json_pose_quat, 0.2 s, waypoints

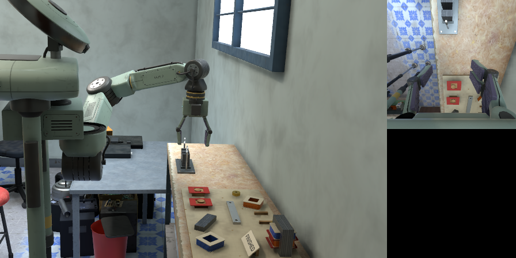R 597 136 147, 0 1 -100, 98 -18 0, 82. Base. Camera 201 -1258 531, 27 94 -23, 96 -26 5
{"arm": {"position": [0.597, 0.136, 0.147], "rotation": [0.003, -0.768, -0.641, -0.003], "gripper": 0.082}, "base": [0.000, 0.000, 0.000]}

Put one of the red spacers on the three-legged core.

{"arm": {"position": [0.593, 0.084, 0.137], "rotation": [0.000, -0.765, -0.644, 0.001]}, "base": [-0.001, 0.000, 0.000]}
